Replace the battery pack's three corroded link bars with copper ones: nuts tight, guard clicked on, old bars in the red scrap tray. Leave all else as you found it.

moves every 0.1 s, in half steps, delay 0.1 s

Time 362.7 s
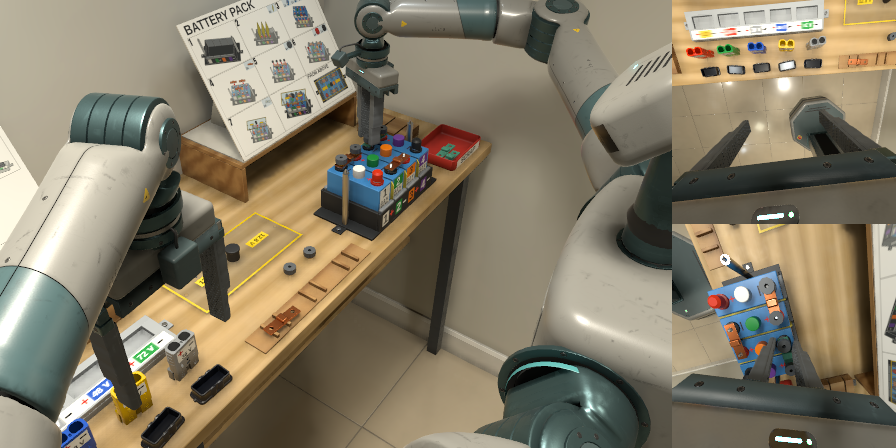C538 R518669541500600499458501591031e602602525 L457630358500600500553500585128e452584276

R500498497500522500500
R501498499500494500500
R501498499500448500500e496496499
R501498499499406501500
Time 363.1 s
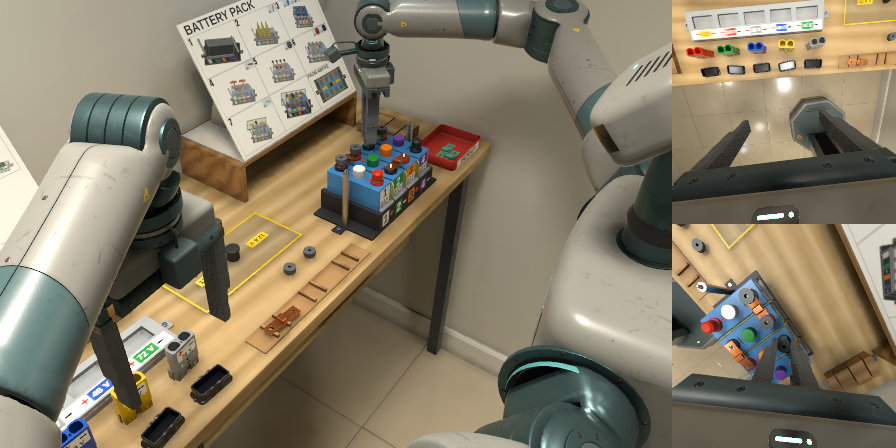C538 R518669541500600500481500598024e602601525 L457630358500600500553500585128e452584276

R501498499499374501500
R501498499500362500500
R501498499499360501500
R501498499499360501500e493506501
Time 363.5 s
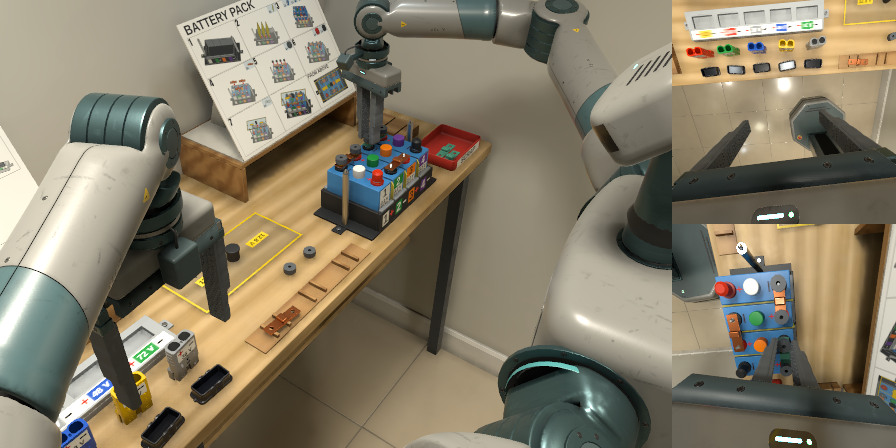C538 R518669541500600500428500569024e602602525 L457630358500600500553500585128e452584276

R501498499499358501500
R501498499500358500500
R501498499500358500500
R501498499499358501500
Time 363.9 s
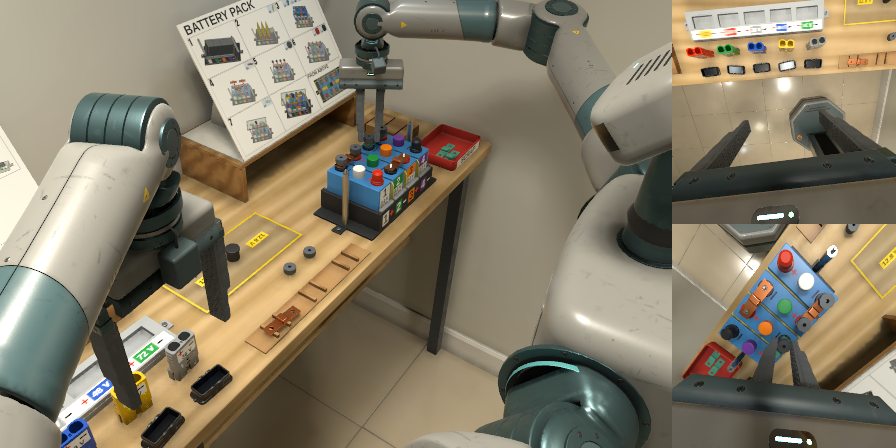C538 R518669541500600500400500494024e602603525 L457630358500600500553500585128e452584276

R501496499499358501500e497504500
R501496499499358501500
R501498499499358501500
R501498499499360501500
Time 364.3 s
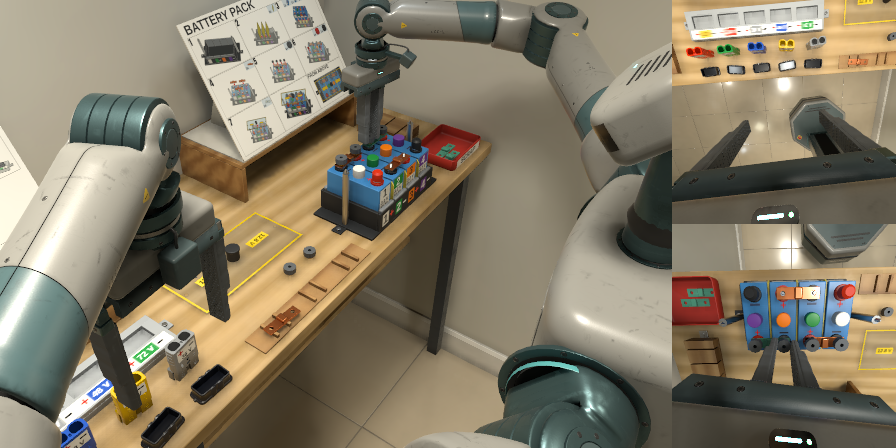C538 R518669541500600500436501423024e602604525 L457630358500600500553500585128e452584276

R501498499499360501500e493506501
R501498499499358501500
R501496499499358501500
R501496499499358499500
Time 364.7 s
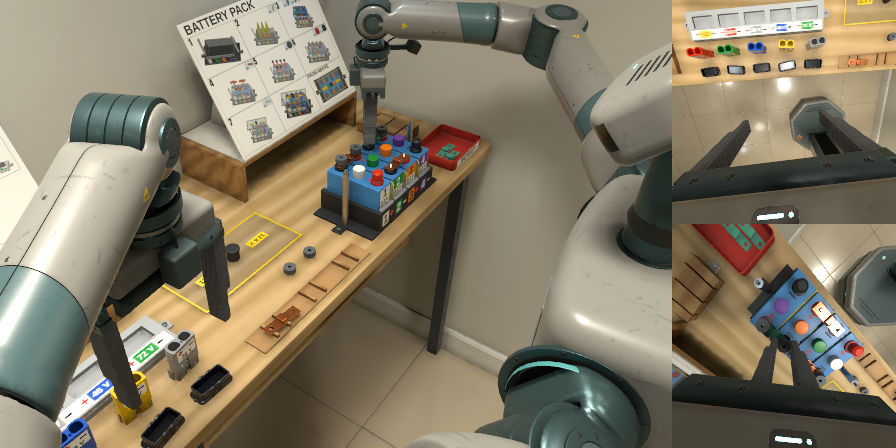C538 R518669541500600501512501401024e602605525 L457630358500600500553500585128e452584276

R501498499499358499500e489502500
R501498499499358499500
R501498499499358499500
R501496499499358499500
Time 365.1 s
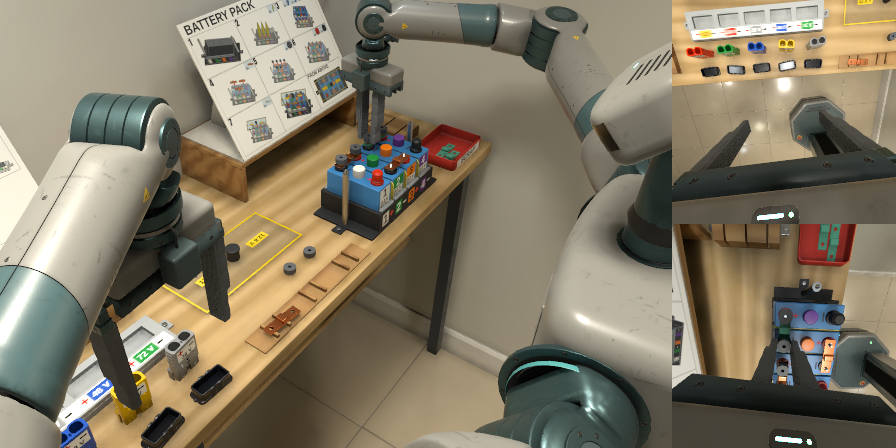C538 R518669541500600501581501442024e602606525 L457630358500600500553500585128e452584276

R501496499499358499500
R501496499499360499500e493500499
R501496499500360500500
R501496499500358500500
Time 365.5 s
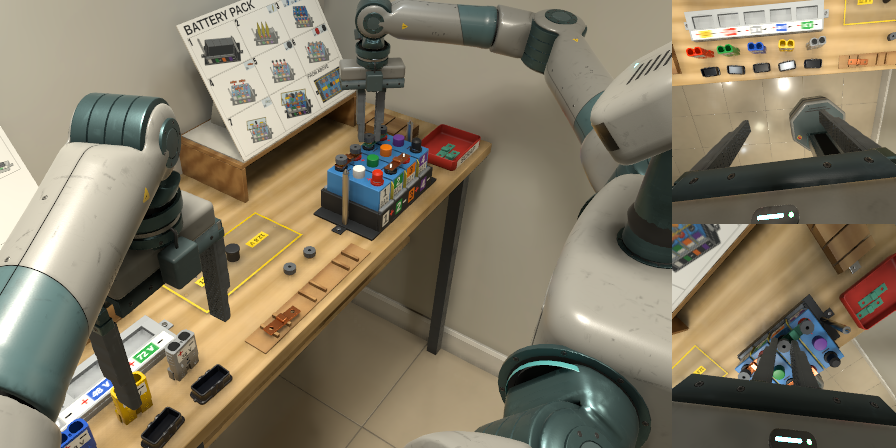C538 R518669541500600500598500520024e602608526 L457630358500600500553500585128e452584276

R501496499500358500500
R501496499500366500500
R501496499500404500500
R501498499500448500500
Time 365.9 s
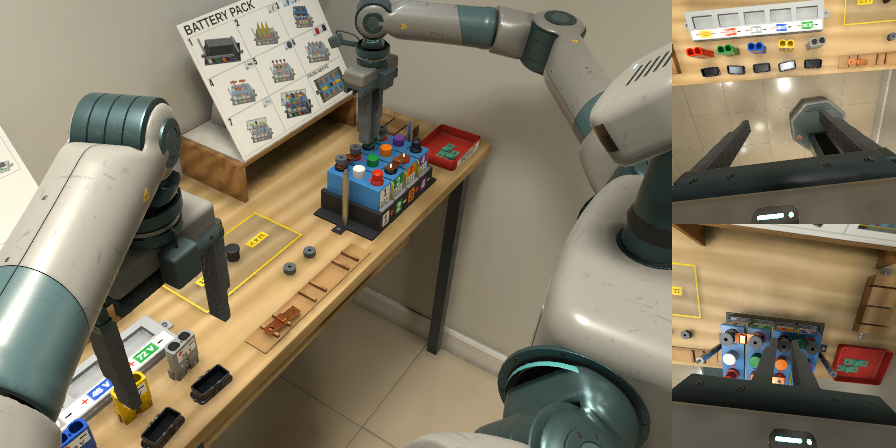C538 R518669541500600500553500584024e602608526 L457630358500600500553500585128e452584276

hold
hold
hold
hold
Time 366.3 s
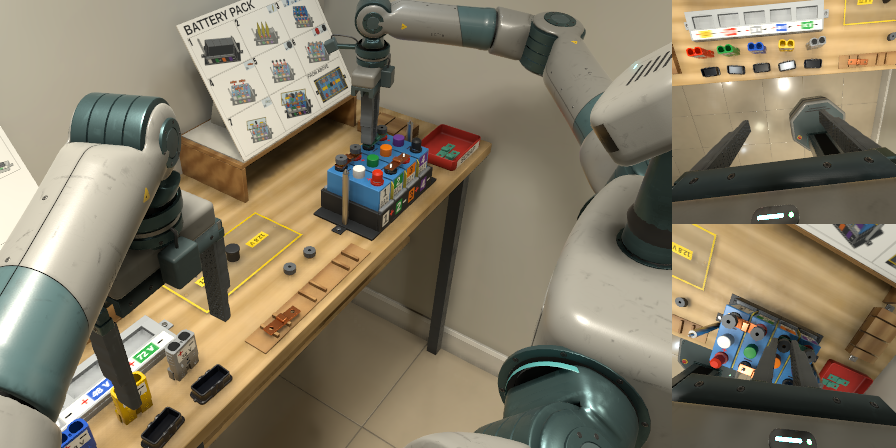C538 R518669541500600500533500594024e602609526 L457630358500600500553500585128e452584276

R501498499500504500510
R501498499500514500507e496492499
R501498499500552500500
R500498497500594500500
R501498496500624500500
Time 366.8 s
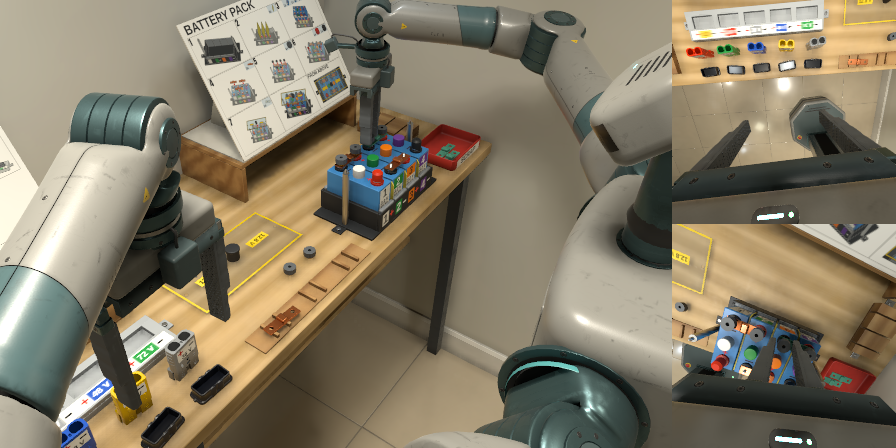C538 R518669541500600500542500591031e602608526 L457630358500600500553500585128e452584276

R500498497500636500500
R501498499500640500500e499494499
R501498499500640500500
R501498499500640500500
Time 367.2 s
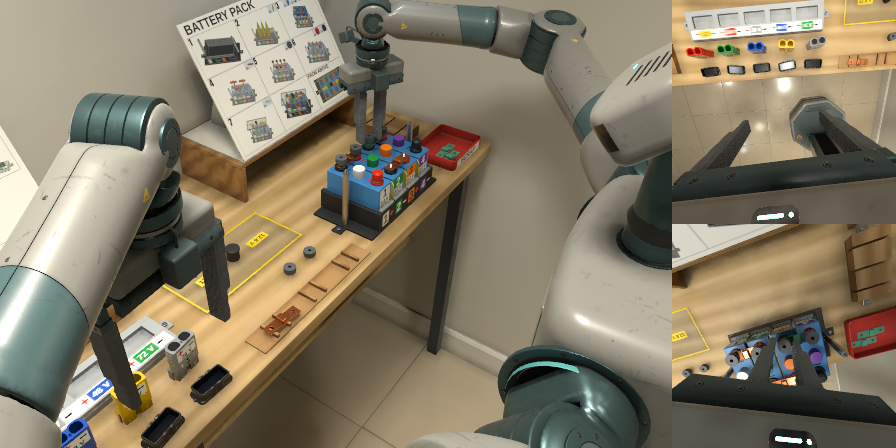C538 R518669541500600500592500539031e602608526 L457630358500600500553500585128e452584276

R503498497501640499500
R503498497501642499500e496492499
R501498499500642500500
R501498499500640500500
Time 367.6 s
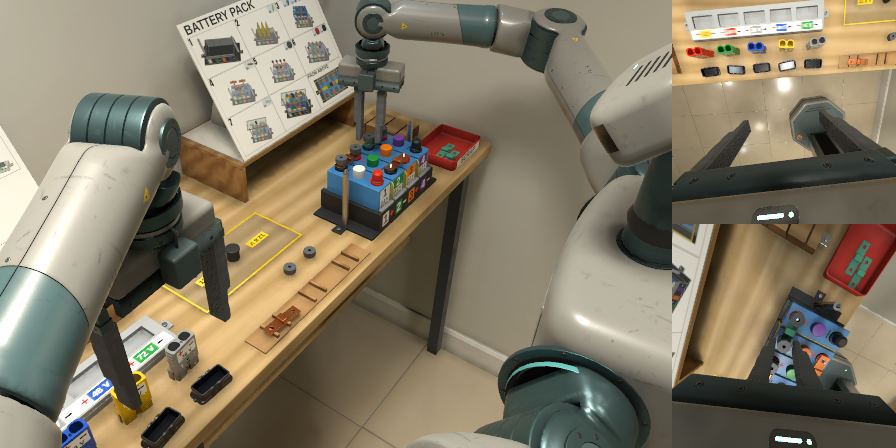C538 R518669541500600500591500460031e602607525 L457630358500600500553500585128e452584276

R501498499500640500500
R501498499500640500500e496492499
R501498499500640500500
R501496499501640499500
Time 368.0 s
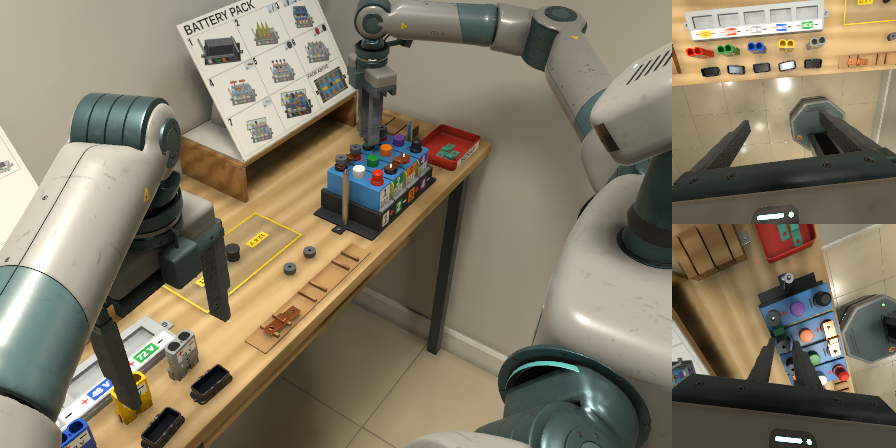C538 R518669541500600500533500406031e602606525 L457630358500600500553500585128e452584276

R501498499501640499500
R501498499501642499500
R501498499501642501500e496492499
R501498499501640501500
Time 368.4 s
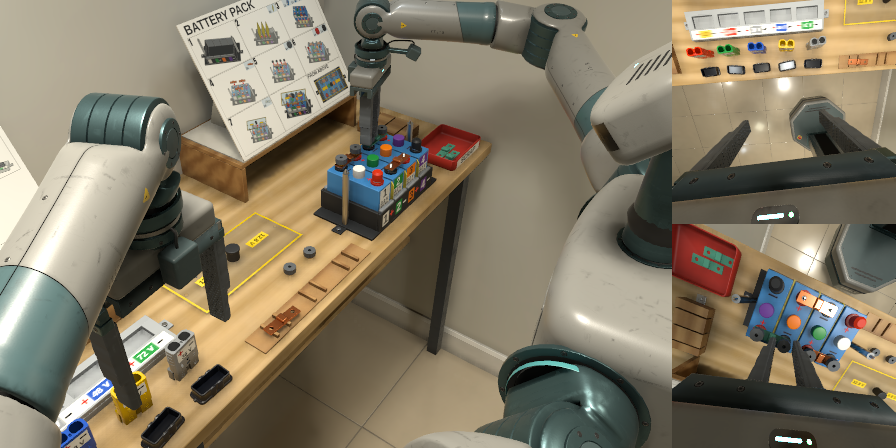C538 R518669541500600500454500411031e602605525 L457630358500600500553500585128e452584276

R503496497500640500500
R503496497500640500500
R501498499501640499500e493494499
R501498499501640499500
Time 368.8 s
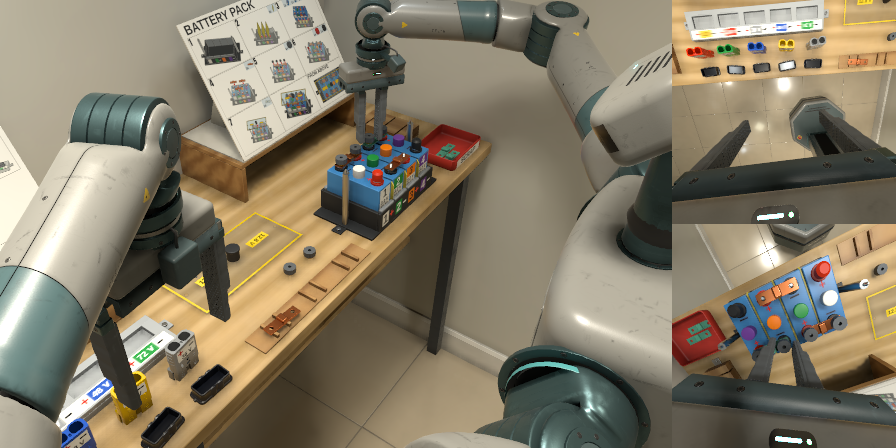C538 R518669541500600500404500472031e602604525 L457630358500600500553500585128e452584276

R500498497501640499500
R500498497500642500500e494488497
R501498499500640500500
R501496499500640500500
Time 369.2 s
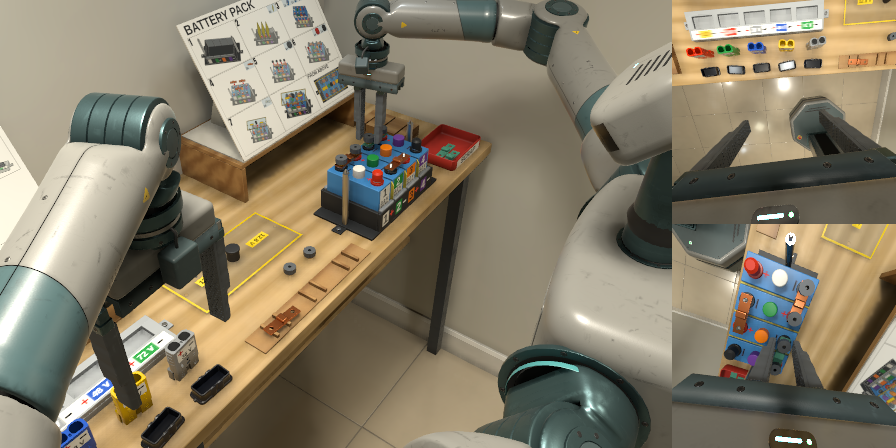C538 R518669541500600500414500551031e602603525 L457630358500600500553500585128e452584276

R503498497500634500500
R501498499500600500500
R501498499500560500469
R501498499500522500500
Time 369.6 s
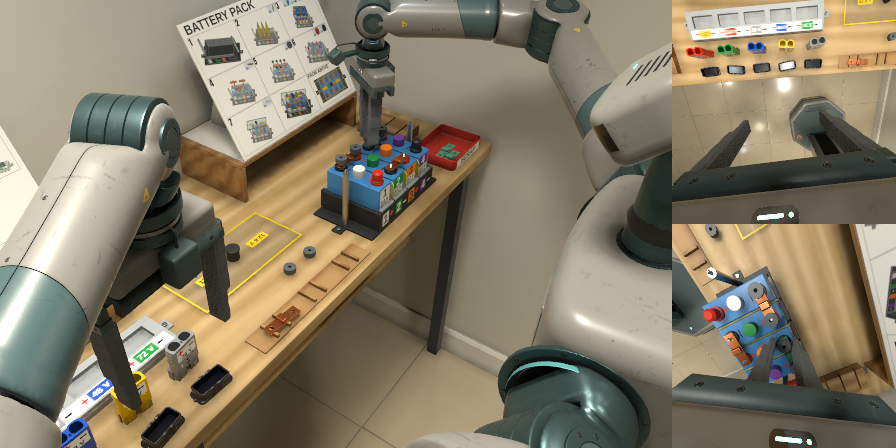C538 R518669541500600500472500596031e602601525 L457630358500600500553500585128e452584276

R500496497500494500500
R500496497500448500500
R500496497500406500500e492502500
R501496499500374500500
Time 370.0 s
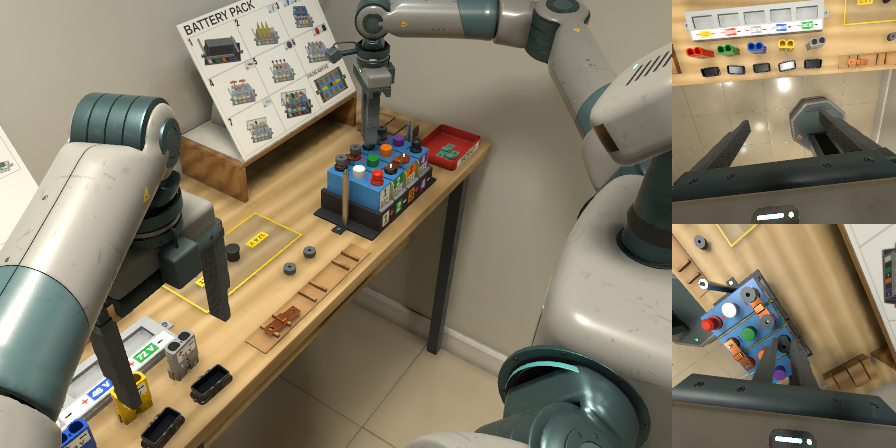C538 R518669541500600500474500597023e602602525 L457630358500600500553500585128e452584276

R501496499500362500500
R501496499500360500500
R501496499500360500500e494504500
R501496499499358501500
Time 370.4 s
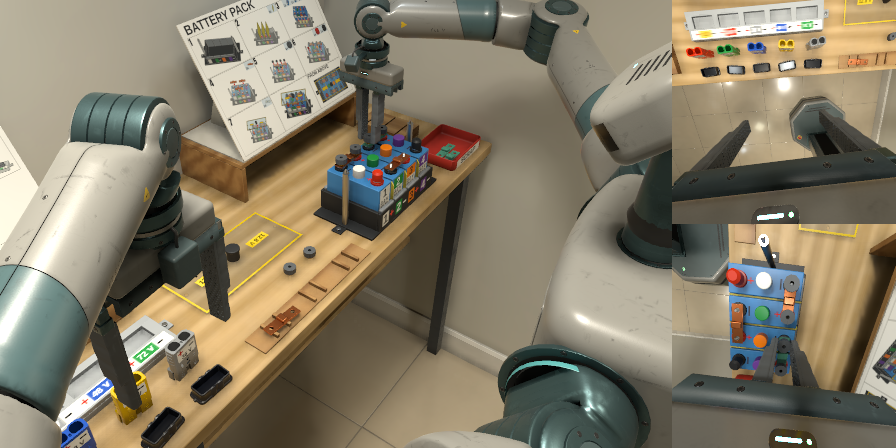C538 R518669541500600500415500553023e602603525 L457630358500600500553500585128e452584276

R500496497499358501500
R500496497499358501500
R503496497499358501500e497502500
R503496497499358501500
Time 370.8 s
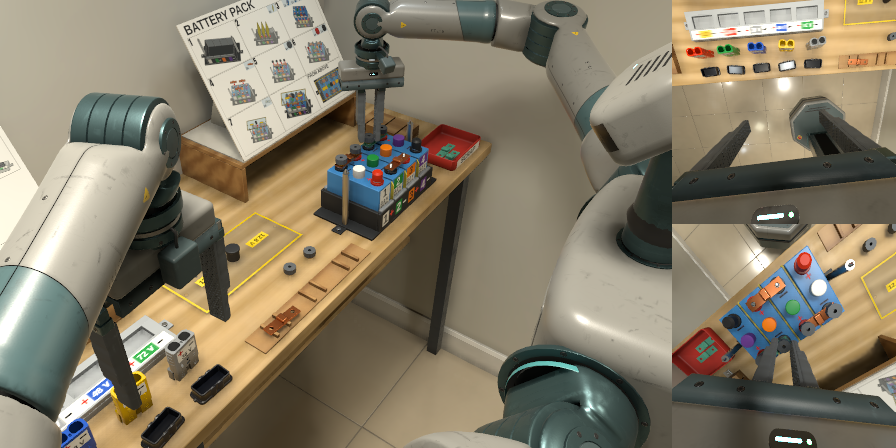C538 R518669541501600500403501474023e602604525 L457630358500600500553500585128e452584276

R503496497499358501500
R503496497499358501500
R503496497499358501500
R501496499499360501500e493508501
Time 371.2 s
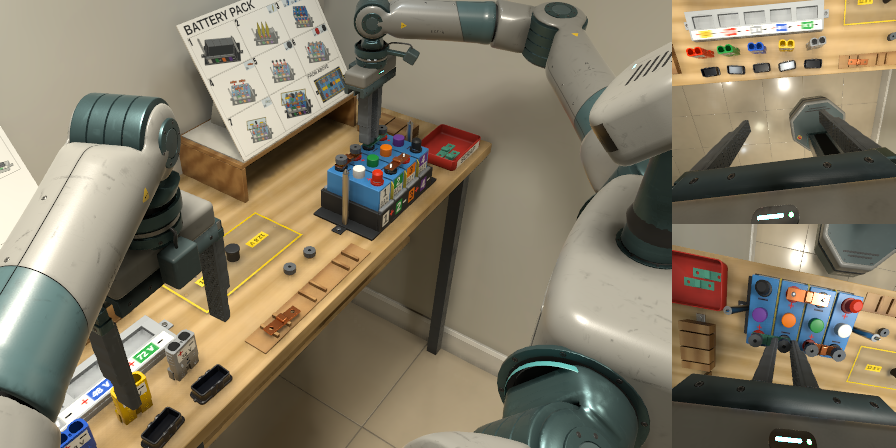C538 R518669541500600500453501412023e602604525 L457630358500600500553500585128e452584276

R501496499499360501500
R501496499500358500500
R501496499500358500500e492502500
R501496499500358500500
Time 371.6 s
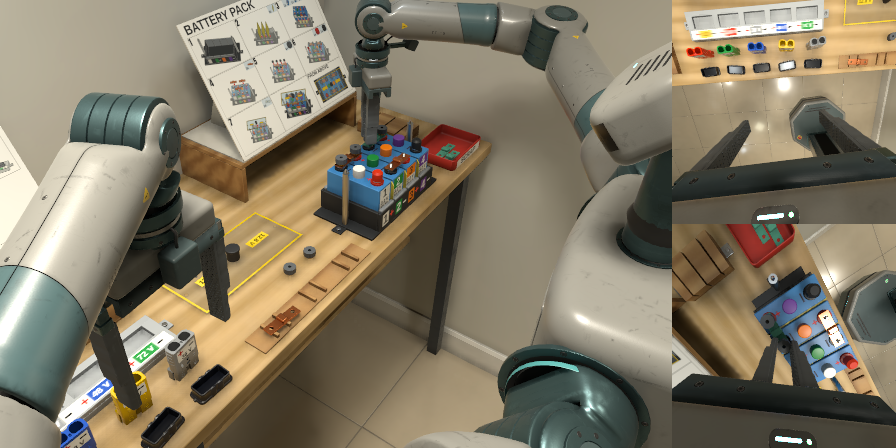C538 R518669541500600500532501405023e602606525 L457630358500600500553500585128e452584276

R501496499500358500500
R501496499500358500500
R501496499500358500500e492502500
R501496499500358500500
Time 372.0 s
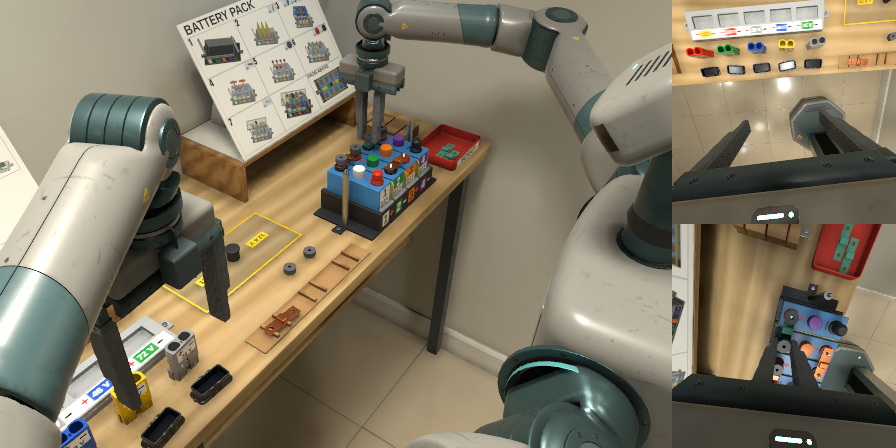C538 R518669541499600500591501459023e602607525 L457630358500600500553500585128e452584276

R501496499500358500500
R501496499500358500500
R501496499500360500500
R501496499500360500500e492500500
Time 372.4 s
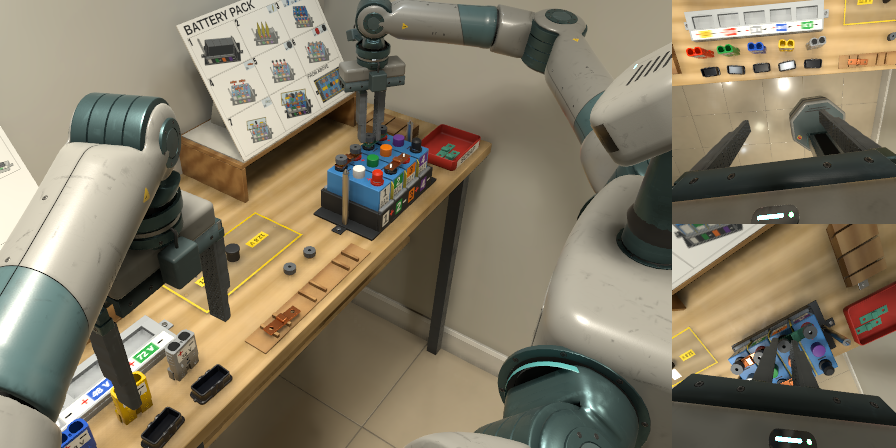C538 R518669541500600500592500539023e602608526 L457630358500600500553500585128e452584276

R501496499500366500500
R501494499500404500500
R501494499500448500500
R501494499
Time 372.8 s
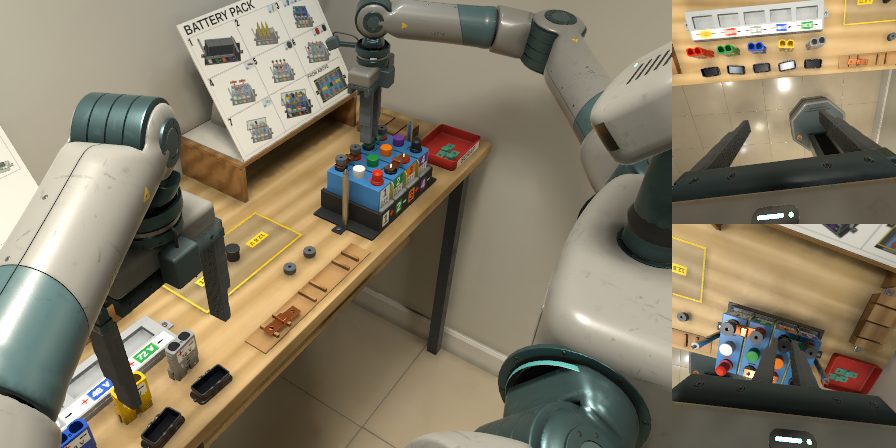C538 R518669541500600500540500591023e602608526 L457630358500600500553500585128e452584276

hold
hold
hold
R501486499
R503474494500498500500
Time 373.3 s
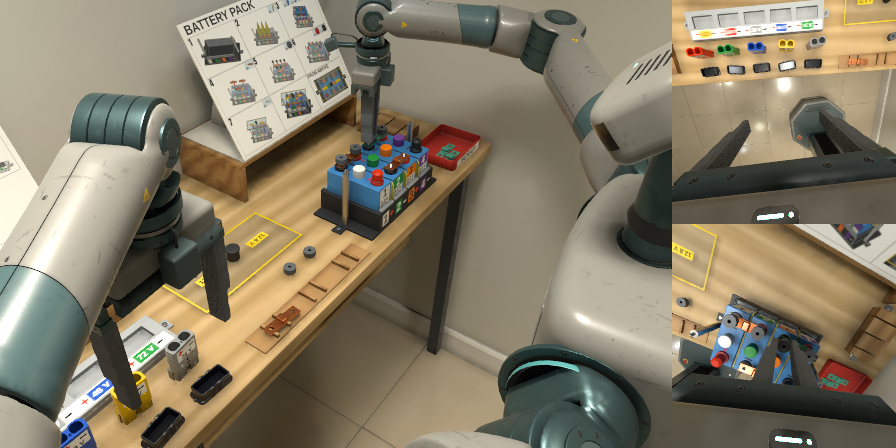C538 R518668541500600500533500594023e602608526 L457630358500600500553500585128e452584276

R509460483500496500500
R516454465500492500500
R530464437500484500500
R541480411500476500500
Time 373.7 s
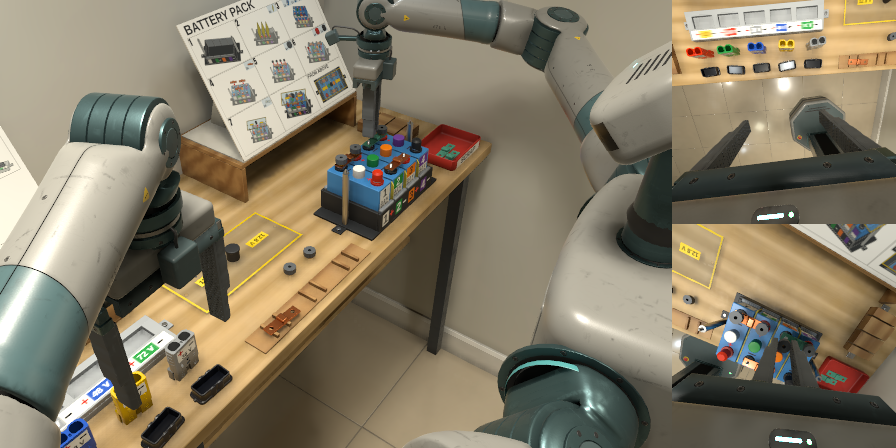C538 R519663539500600500531500595023e603606525 L457630358500600500553500585128e452584276

R549492398499474499500
R546500401499474499500e537502500
R536514422499480499500e525504500
R524528445499486499500e517506500
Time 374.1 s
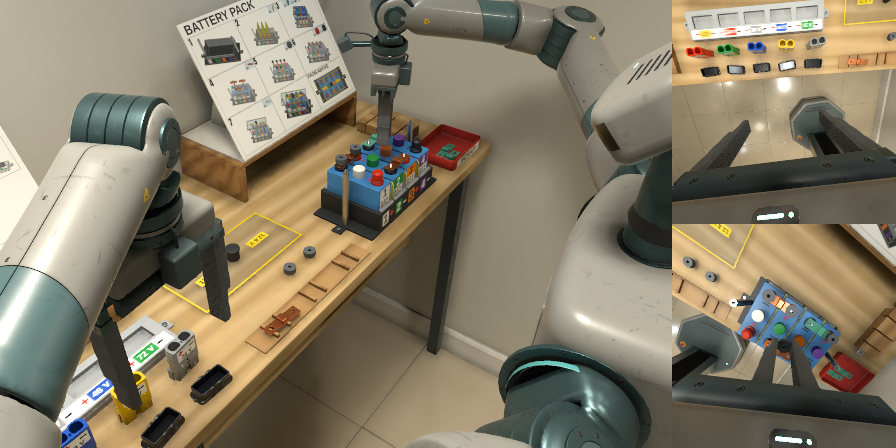C538 R525661524500600501518499598023e610606525 L457630358500600500553500585128e452584276

R513534470
R507530484
R503516494
hold
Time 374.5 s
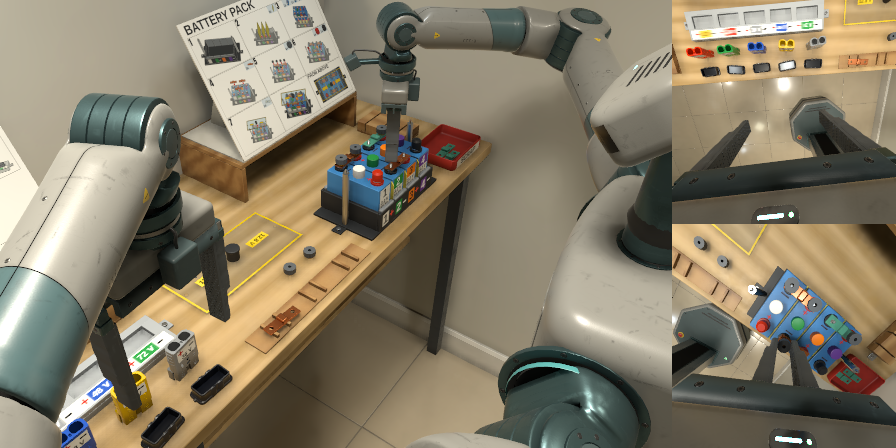C538 R528666517500600500512500599023e612607525 L457630358500600500553500585128e452584276

R501500499
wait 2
R501504499
R501508499
R503512497
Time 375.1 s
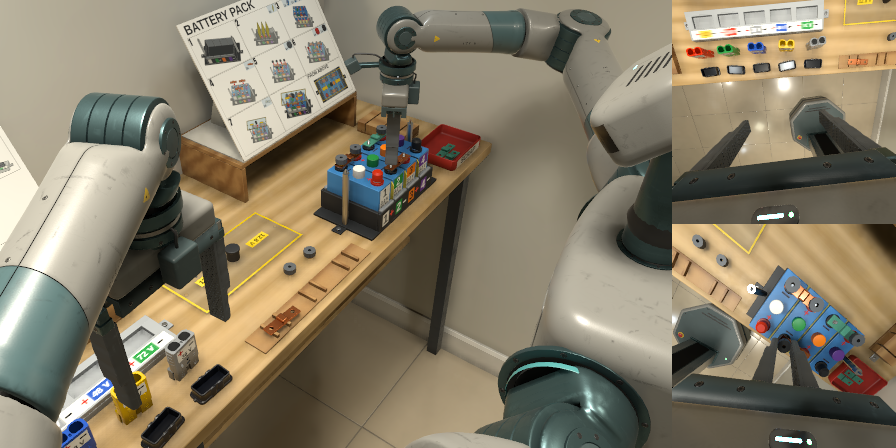C538 R528667517500600500512500599023e613608526 L457630358500600500553500585128e452584276

R501510499500508500500
R501506499500544500500
R501502499500588500500
R501502499501622501500
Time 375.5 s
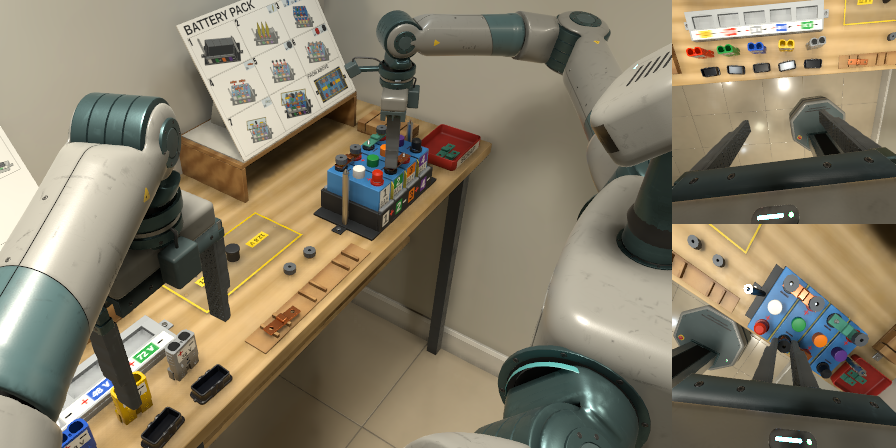C538 R528669517500600500518500598023e613609526 L457630358500600500553500585128e452584276

R501502499500636500500e500496500
R501502499500640500500
R501502499500642500500
R501502499500642500500e499490499
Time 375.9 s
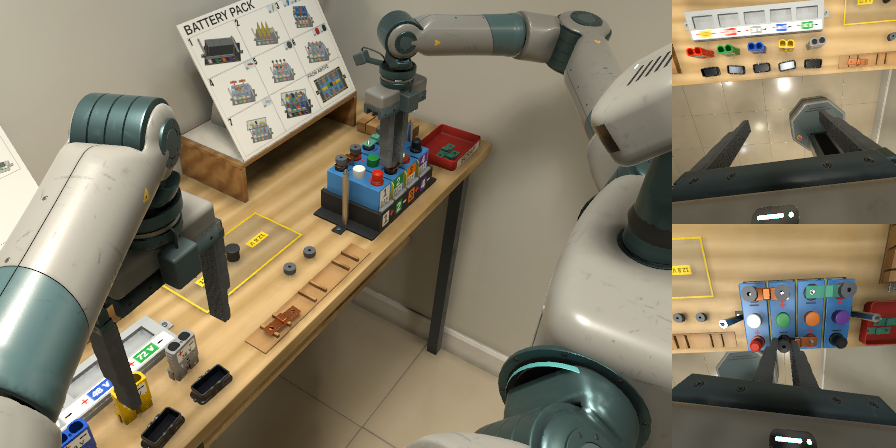C538 R528669517500600500579500561023e613608526 L457630358500600500553500585128e452584276

R501502499500640500500
R501502499501640499500
R503502500501640499500
R503502500501642499500
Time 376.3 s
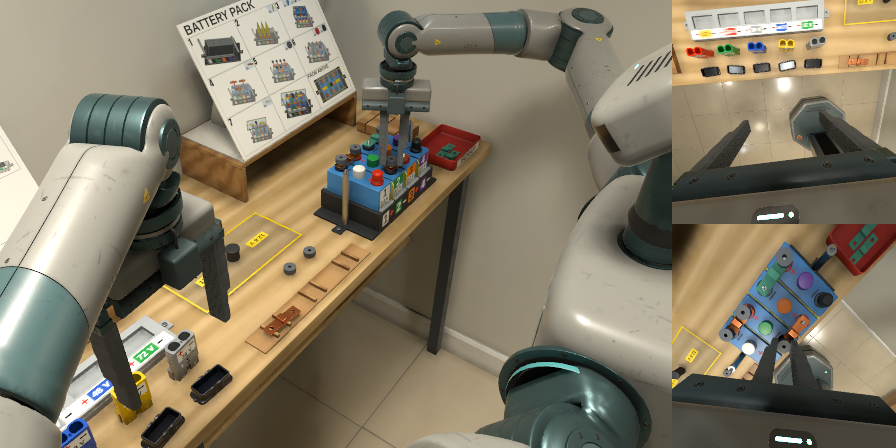C538 R528669517500600500599500484023e613607525 L457630357500600500553500585128e452584276

R503502500500642500500e496492499
R503502500500642500500
R503502497500640500500
R503502497501640499500
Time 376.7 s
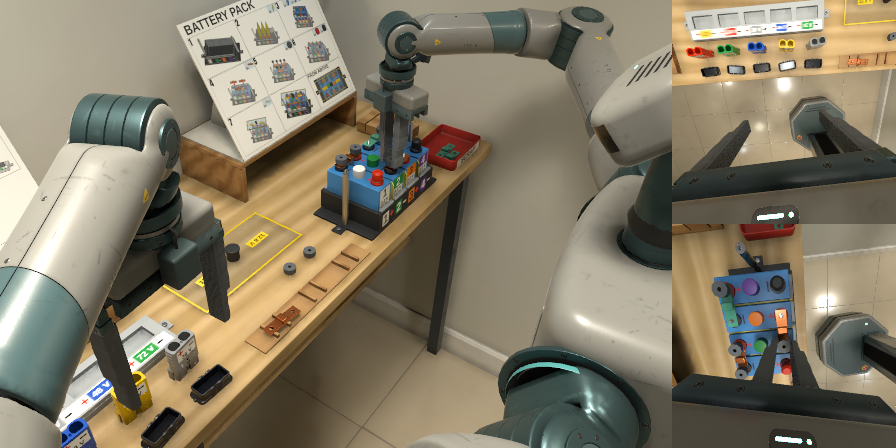C538 R528669517500600500556500417023e613606525 L457630357500600500553500585128e452584276

R503502497501640499500
R503502497500642500500e493490499
R503502497500642500500
R503502497500642500500
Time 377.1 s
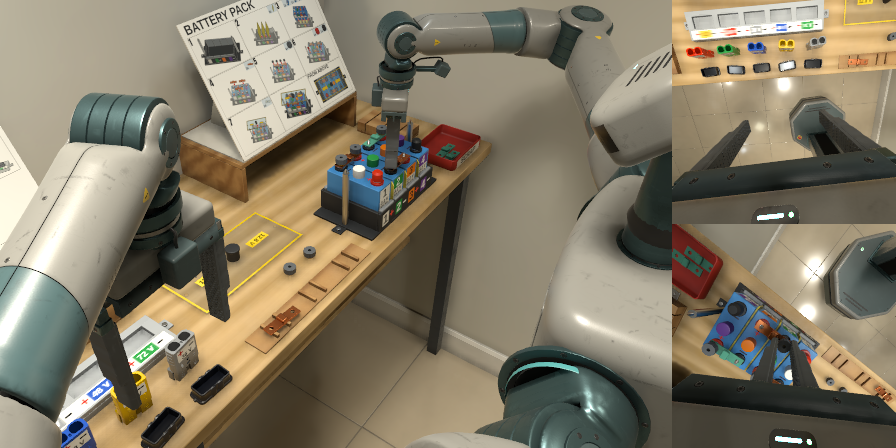C538 R528669517500600500478500402023e613606525 L457630358500600500553500585128e452584276

R503502497499640499500
R501502499499640499500
R501502499500640500500e496492499
R501502499501640499500
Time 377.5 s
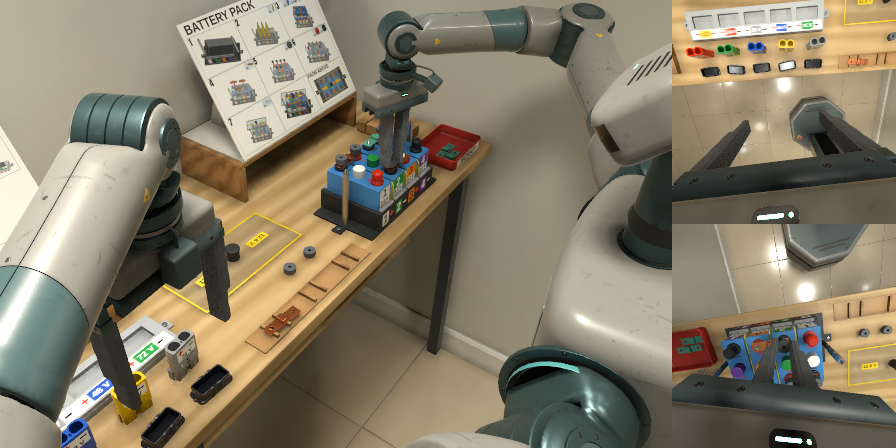C538 R528669517500600500414500449023e613605525 L457630358500600500553500585128e452584276

R501502499501642499500
R503502497501642499500
R503502497500642500500e496492499
R503502497499640499500
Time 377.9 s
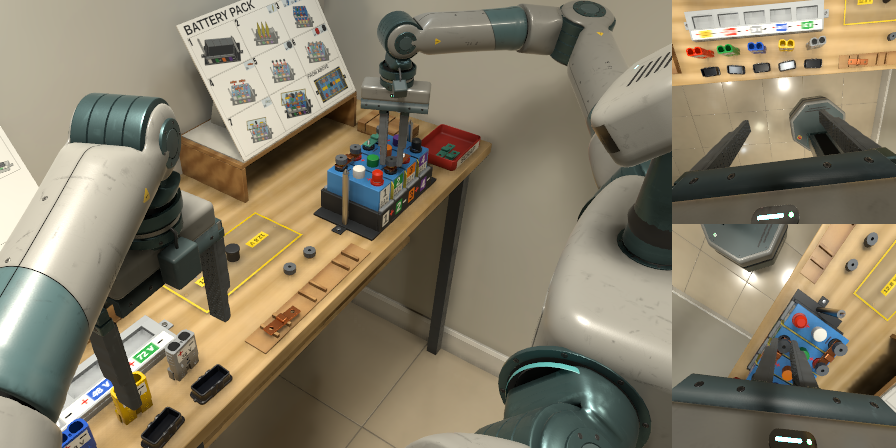C538 R528669517500600500404500528023e613604525 L457630358500600500553500585128e452584276

R503500497499632499500
R503500497499596499500
hold
hold
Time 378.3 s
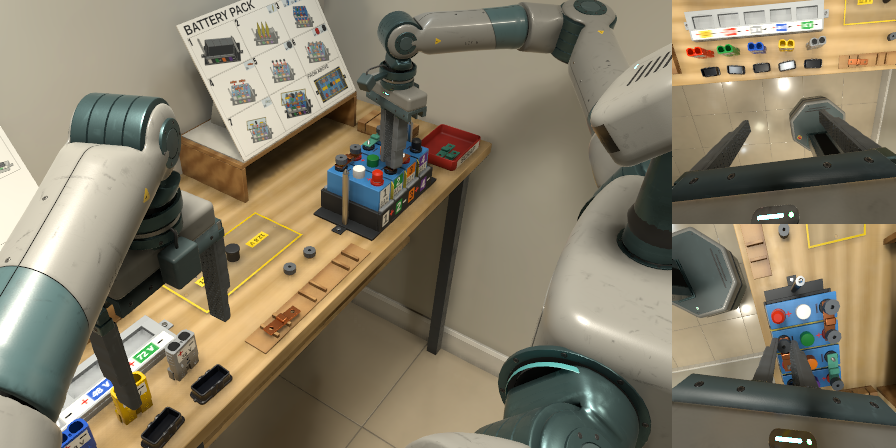C538 R528669517500600500449500586023e614602525 L457630358500600500553500585128e452584276

hold
hold
hold
R501498499499496499510
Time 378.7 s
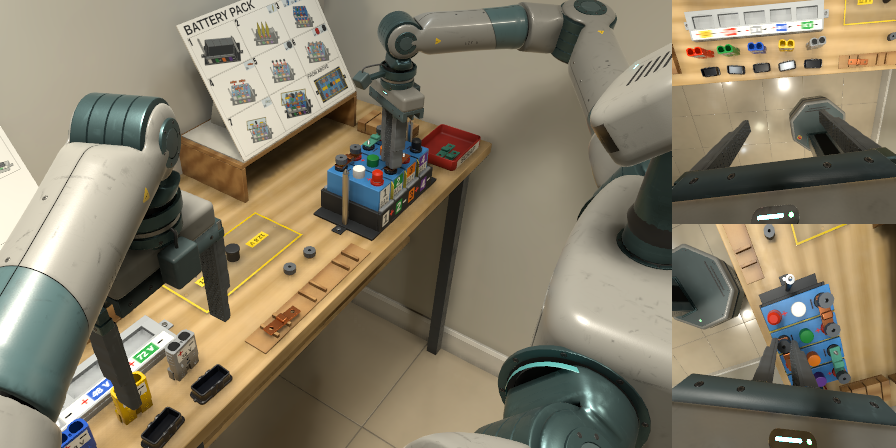C538 R528669517499600500456500590023e614602525 L457630358500600500553500585128e452584276

R501496499499484499509
R501496499500446500500
R501496499500406500500e494498500
R501496499500376500500
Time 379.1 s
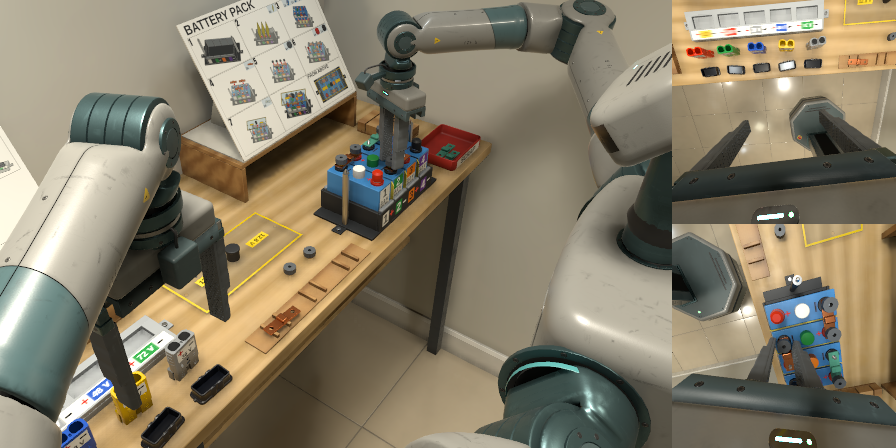C538 R528669517500600500442500581032e613603525 L457630358500600500553500585128e452584276

R501496499500362500500
R501498499499358501500
R501498499499358501500e496506501
R501498499499358501500
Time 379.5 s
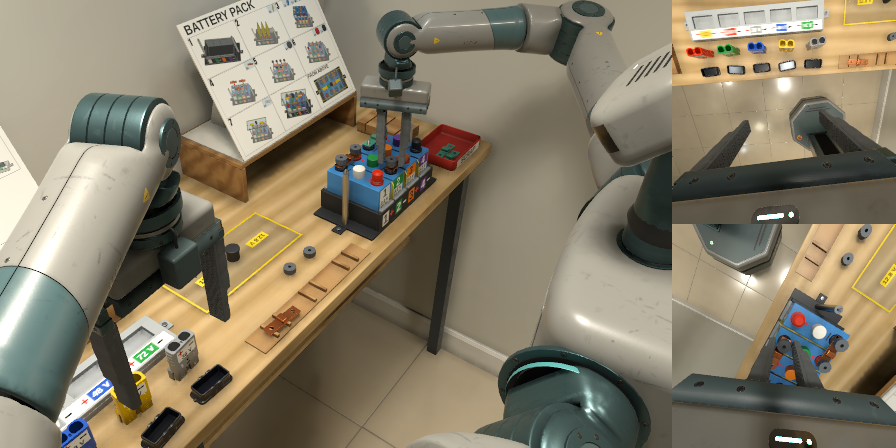C538 R528669517500600500401501516032e613603525 L457630358500600500553500585128e452584276

R501498499501358501500
R501498499501358501500e494502500
R501498499500358500500
R501498499499356501500
